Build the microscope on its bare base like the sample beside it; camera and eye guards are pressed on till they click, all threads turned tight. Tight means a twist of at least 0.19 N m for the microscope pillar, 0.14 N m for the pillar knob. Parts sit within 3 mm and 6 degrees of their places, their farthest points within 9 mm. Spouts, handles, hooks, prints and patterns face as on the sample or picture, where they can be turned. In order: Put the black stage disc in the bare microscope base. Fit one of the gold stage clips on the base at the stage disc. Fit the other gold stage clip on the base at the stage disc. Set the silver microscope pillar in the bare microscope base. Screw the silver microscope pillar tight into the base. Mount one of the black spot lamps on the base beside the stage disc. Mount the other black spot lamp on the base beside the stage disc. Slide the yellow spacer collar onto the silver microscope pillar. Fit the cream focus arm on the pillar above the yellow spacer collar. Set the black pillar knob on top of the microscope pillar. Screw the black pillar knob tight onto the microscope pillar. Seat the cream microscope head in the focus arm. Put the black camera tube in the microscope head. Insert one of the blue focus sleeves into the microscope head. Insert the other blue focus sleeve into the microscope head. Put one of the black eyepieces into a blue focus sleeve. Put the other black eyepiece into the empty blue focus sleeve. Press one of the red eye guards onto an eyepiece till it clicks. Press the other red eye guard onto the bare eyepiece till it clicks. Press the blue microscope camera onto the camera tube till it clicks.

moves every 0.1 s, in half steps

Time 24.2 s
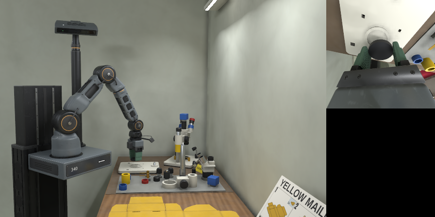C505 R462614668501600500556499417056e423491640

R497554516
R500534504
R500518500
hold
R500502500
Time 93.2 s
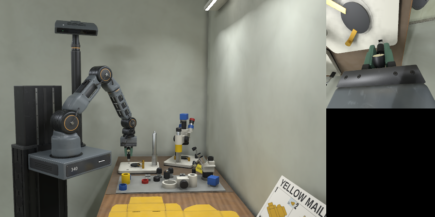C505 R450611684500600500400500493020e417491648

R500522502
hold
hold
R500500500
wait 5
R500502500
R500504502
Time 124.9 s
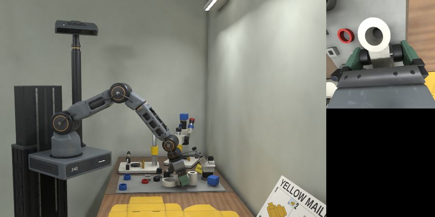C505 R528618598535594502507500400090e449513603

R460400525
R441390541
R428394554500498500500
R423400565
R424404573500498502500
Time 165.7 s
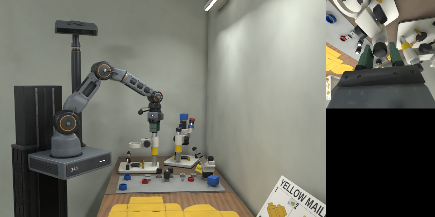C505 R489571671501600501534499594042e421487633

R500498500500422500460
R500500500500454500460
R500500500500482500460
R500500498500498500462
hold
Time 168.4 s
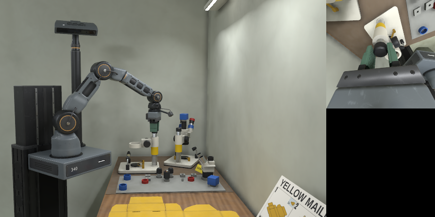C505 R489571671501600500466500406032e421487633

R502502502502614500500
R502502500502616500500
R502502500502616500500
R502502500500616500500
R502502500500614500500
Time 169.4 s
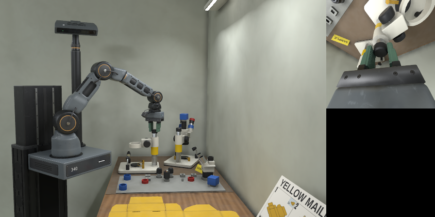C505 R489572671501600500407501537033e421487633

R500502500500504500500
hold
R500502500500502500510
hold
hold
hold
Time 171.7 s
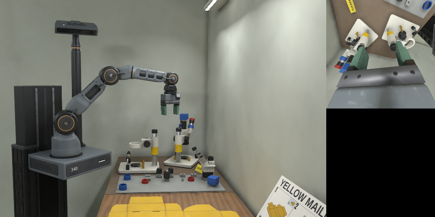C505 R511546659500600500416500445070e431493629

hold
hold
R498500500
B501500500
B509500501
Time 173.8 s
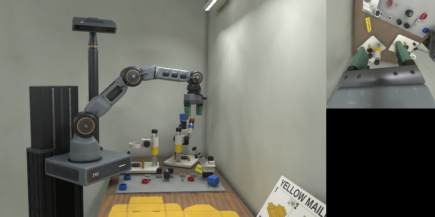C505 R542545639501600500420501440070e462495610

R534558479500478500500
R544576474500462500500
R552592470500446500500
R553602467500434500500
R552604470500428498500
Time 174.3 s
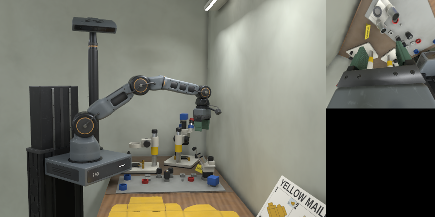C505 R552563633500600500442500418070e473507608

R548602472500426498500
R544594474500432498500
R538586477500440500500
R527566484500456500500
R515548491500472498500
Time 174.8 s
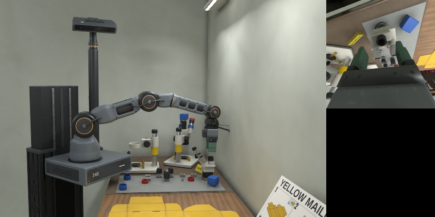C505 R564589626500600500502500400070e482525607

R506528498500486498500
R502516500
hold
hold
hold
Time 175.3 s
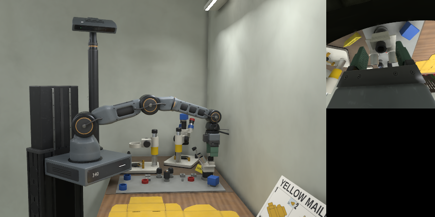C505 R565594625501600500508499400070e483528607

hold
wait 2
R500518500
R500538500
R498548500
R498544500
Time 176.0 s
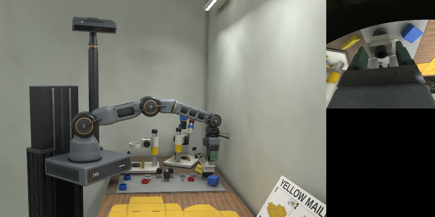C505 R565600625501600499508499400070e484530607

R500530500
R500518500
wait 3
R500500500500500500460
R500500500500500500460
R500500500500500500460
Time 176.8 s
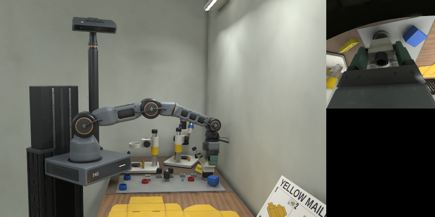C505 R565605625501600499508499400070e484533607

hold
hold
R500500500500500500460
R500500500500500500490
R500500500500500500490
R500500500500500500490
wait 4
R500480500
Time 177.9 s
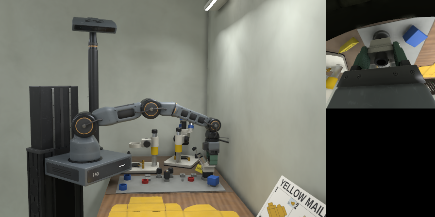C505 R565605625501600500508499400058e484533607

R498460500
R492432501
R478416500
R454408502
R426410506
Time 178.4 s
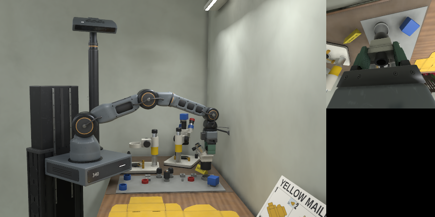C505 R560589626502600500508499400058e479518607

R405414512
R393420517
R386430524500498502500
R382436528
R380442534
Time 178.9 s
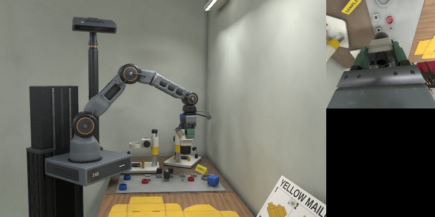C505 R533570631502600500509500400058e457489606

R381446540500498500500
R381450546
R382454550
R382458554500498502500
R385462560
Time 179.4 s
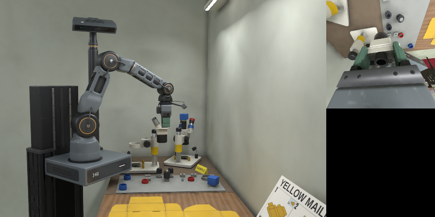C505 R502558643503600500510500400058e432476604

R387470566
R388478572500498500500
R392490577
R402504576
R425522564
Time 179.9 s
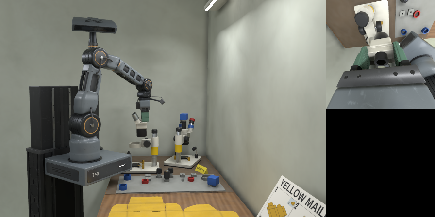C505 R476554660503600500511500401058e420473602

R450536546
R474540526
R489536513
R497526506500498502500
R498514502
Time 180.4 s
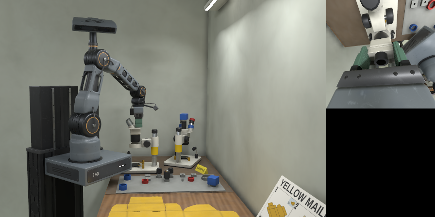C505 R466565669503600501511500401058e422474607

R500504500
hold
hold
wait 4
R500498498
R500500498
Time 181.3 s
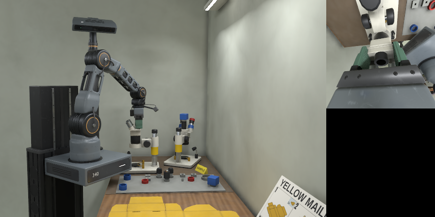C505 R466566669503600501512500401058e422475608

R500504498
R498504500
R498502500
hold
hold
hold
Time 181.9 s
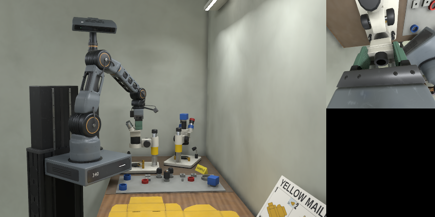C505 R466567669503600501512500401058e422475608

R500508498
R500520498
R500526500
R500526500
R500524500
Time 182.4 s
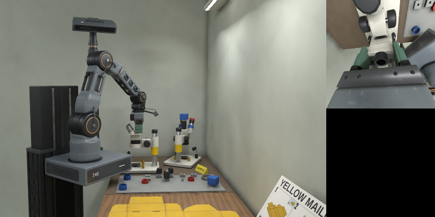C505 R466573669503600501512500401058e424476611

R500524498
R500516498
R500510500
hold
hold
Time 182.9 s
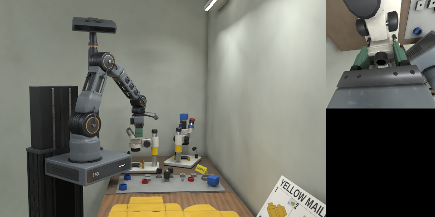C505 R467578669503600500512500401058e426477613

hold
R500502498502500500510
hold
hold
R500502500500500500500
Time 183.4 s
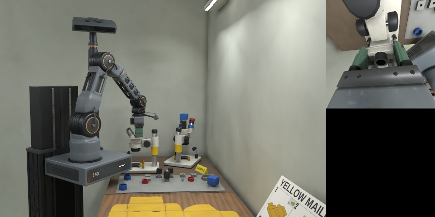C505 R467578669503600501512501401067e426477613

hold
hold
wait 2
R498480500
R498460500
R498444498
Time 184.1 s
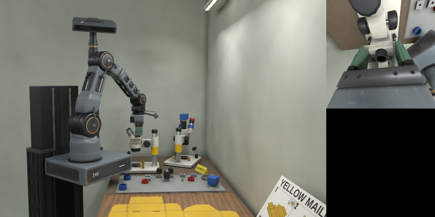C505 R467575669503600501512501401068e424476611

R500440498
R509436491500498500500
R520438478500496500500
R542458456500492500500
R565484436498488500474
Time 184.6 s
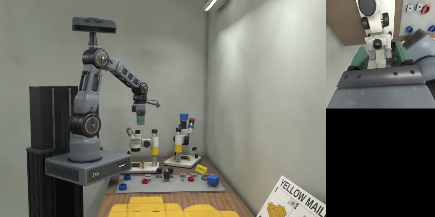C505 R471559664503600502515501401068e420474604

R582514423498484502500
R591534416500482500500
R593550412500482500500
R591556412498484500500
R591560414498484500500
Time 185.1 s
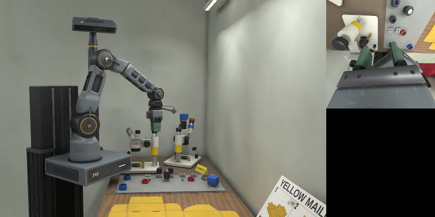C505 R494567642502600501530501404045e430475603

R591560414498484498500
R591562414500486498500
R589562414500486500500
R589560414498488500500
R591558414498488498500
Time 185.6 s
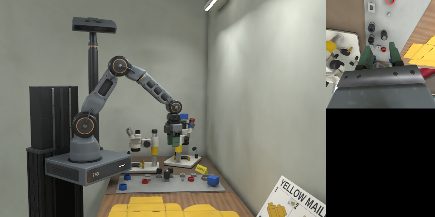C505 R517583619501600501542500409042e450484601

R593554414500492498500
R587548418500494498500
R556532447
R520512480
hold
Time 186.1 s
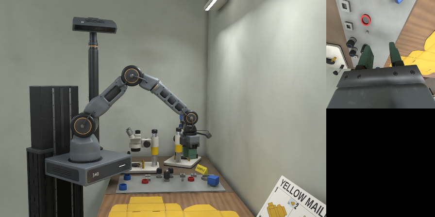C505 R534592603501600500546500411042e464494596

hold
R500502500
hold
R500502500
hold
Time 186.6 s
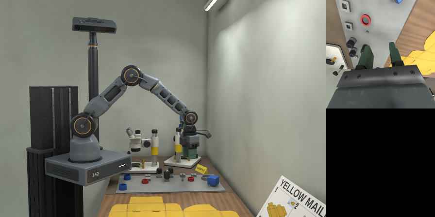C505 R534593603502600500546499411042e464494596

hold
hold
B496500500
B485500500
B470500500
B456500500
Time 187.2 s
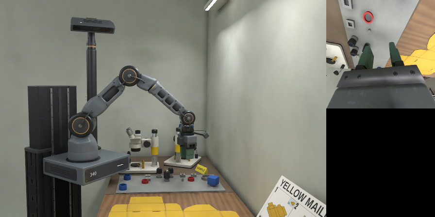C505 R529593607502600500546500411042e459494599

B447500499
B443500499
B444500499
B449500499
B461500499
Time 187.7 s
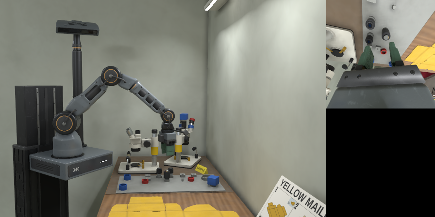C505 R508593621502600500546499411042e436494615

B475500500
hold
hold
hold
hold
